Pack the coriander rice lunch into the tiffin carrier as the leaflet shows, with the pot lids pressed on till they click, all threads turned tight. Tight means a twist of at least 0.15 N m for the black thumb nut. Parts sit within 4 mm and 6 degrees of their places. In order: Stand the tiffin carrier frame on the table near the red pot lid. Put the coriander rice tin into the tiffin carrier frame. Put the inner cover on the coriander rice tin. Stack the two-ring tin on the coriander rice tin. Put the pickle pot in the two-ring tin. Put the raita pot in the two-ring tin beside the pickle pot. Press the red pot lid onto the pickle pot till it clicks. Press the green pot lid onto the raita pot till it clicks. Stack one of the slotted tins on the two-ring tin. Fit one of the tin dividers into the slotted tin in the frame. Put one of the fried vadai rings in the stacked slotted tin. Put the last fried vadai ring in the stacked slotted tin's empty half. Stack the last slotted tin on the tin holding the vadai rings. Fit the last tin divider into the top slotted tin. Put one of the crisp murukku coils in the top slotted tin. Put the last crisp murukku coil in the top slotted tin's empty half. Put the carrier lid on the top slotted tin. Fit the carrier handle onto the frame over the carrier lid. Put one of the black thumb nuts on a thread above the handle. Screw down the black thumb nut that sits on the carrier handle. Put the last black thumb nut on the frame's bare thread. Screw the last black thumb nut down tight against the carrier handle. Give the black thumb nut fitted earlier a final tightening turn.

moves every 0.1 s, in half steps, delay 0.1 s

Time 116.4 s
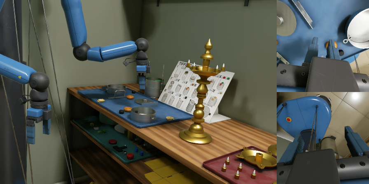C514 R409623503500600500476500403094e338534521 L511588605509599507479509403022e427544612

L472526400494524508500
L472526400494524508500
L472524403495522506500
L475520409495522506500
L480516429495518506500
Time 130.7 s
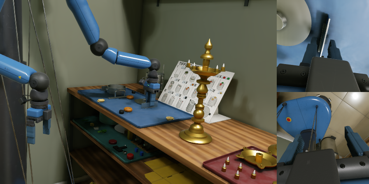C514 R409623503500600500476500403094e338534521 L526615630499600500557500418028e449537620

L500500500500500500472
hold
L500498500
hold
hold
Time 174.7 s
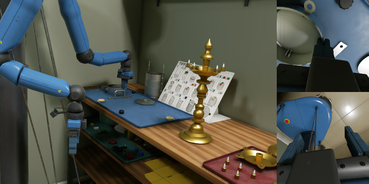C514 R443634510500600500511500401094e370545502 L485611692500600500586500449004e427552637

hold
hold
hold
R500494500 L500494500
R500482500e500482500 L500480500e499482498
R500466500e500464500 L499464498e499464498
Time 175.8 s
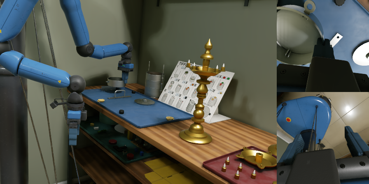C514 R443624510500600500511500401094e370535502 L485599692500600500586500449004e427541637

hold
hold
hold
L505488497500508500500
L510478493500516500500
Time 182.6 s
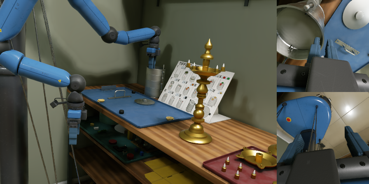C514 R443624510500600500511500401094e370534502 L526569690500600501447501415016e458521648

L462486511500482500500
L443498519500474500500
L427504524500468500500
L421514526500464500500
L421522526498462501500
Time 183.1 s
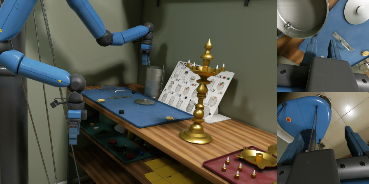C514 R443624510500600500511500401094e370534502 L512567694501600501468501405028e448529648

L420528524498462501500
L420532524500462500500
L423534525500462500500
L423536525500464500500
L420538524501464502500
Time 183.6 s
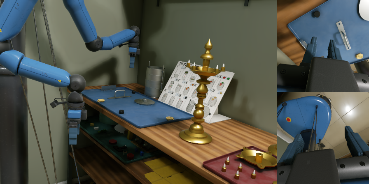C514 R443624510500600500511500401094e370534502 L490575701501600500504500400028e434536645

L420538524499462503500
L421538526498462501500
L421540526500464500500
L423538525500464500500
L426536523500466500500
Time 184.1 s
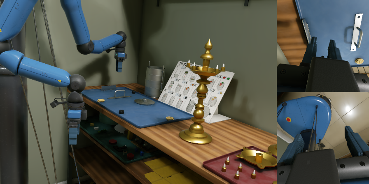C514 R443624510500600500511500401094e370535502 L468586708500600500539500408028e423540643

L440530518501472502500
L457522514501478502500
L466516511500484500500
L472514509500488500500
L483508504500492500500
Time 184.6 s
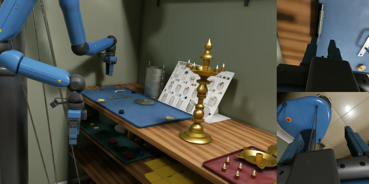C514 R443624510500600500511500401094e370534502 L454593713500600500558500419028e418542642

hold
hold
hold
R500504500 L500504500
R500516500e500516500 L500516500e501516502
R500528500e500530500 L500528500e501530502
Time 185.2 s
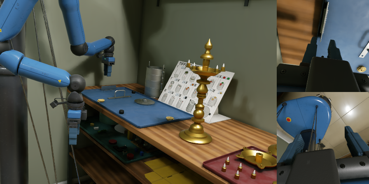C514 R443624510500600500511500401094e370536502 L453594713500600500560500420028e418543642

R500528500e497534499 L500530500e501534502
R500518500e500522500 L501520502e501522502
hold
hold
hold
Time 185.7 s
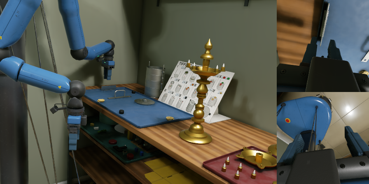C514 R443629510500600500511500401094e370541502 L453600713500600500560500420028e418548642

L499500498
hold
L502508503
L510524508
L514538510
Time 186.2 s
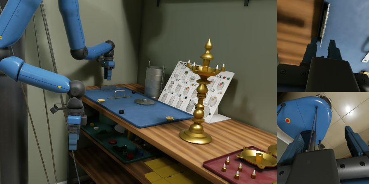C514 R443630510500600500511500401094e370541502 L454601714500600500560500420028e418548642

L515542512
L511538509501500502500
L506532506
L501528502
L500526500
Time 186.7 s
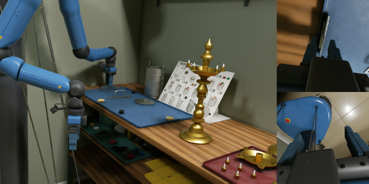C514 R443630510500600500511500401094e370541502 L456612716499600500560500420028e420546645

L499520498
hold
L500502500
L500500500500500500472
hold
hold
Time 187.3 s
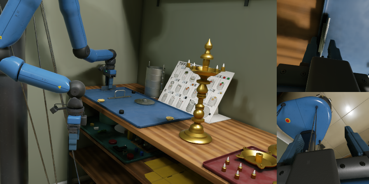C514 R443630510500600500511500401094e370541502 L456615716499600500560500420028e420546645

hold
hold
hold
hold
hold
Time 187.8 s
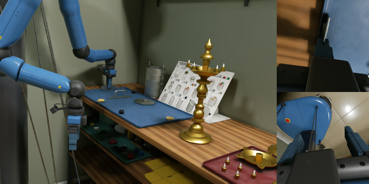C514 R443630510500600500511500401094e370541502 L456615716500600500560500420001e420546645

L500482500
L500464500
L502460499
L503462498500502500500
L508462497500506500500
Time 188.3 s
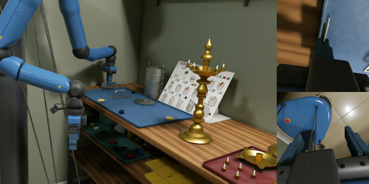C514 R443630510500600500511500401094e370541502 L457607716500600501560501420001e420547645

R500500500 L517460496500512500500
L529452493502520499500
L539442491503528498500
L547442488505534497500
L549444487505536497500
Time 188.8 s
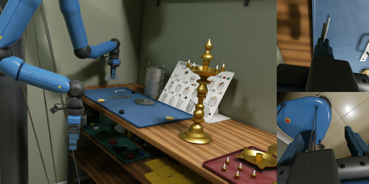C514 R443630510500600500511500401094e370541502 L465593714502600503541502409001e423546644

L550448486504536499500
L552450487504536499500
L550454488503536498500
L550454488503536498500
L552456487504536499500
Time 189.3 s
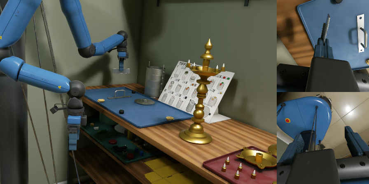C514 R443630510500600500511500401094e370541502 L479580710505600506508506400001e429544646

L553458486506536498500
L553458486503536498500
L553460486504536499500
L555462485504536499500
L556464487503536501500
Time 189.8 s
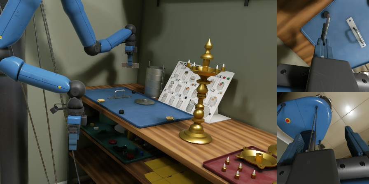C514 R443630510500600500511500401094e370541502 L494569706508599509474511404001e437540648

L559466487501536502500
L563470487501536502500
L566476487499536503500
L568482486499534506500
L572488488497534507500
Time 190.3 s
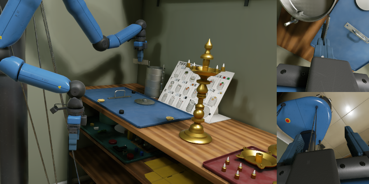C514 R443630510500600500511500401094e370541502 L512562703507600506442509419001e450532652

L574494492497534507500
L576500495496534508500
L574506499496530508500
L559508506496522505500
L542510508498514501500
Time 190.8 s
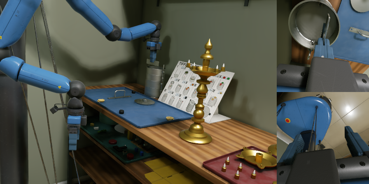C514 R443630510500600500511500401094e370541502 L531562702500600501421500438001e466514656

L524512508500508500500
L511514505
L504510502
hold
hold
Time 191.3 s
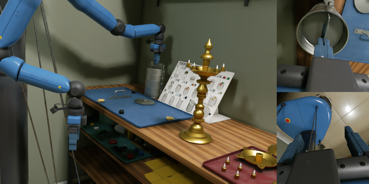C514 R443630510500600500511500401094e370541502 L535565703500600501419500441001e468510658

hold
L500500500500502500500
L503502501498502501500
L503508501
L500512500
L499518498
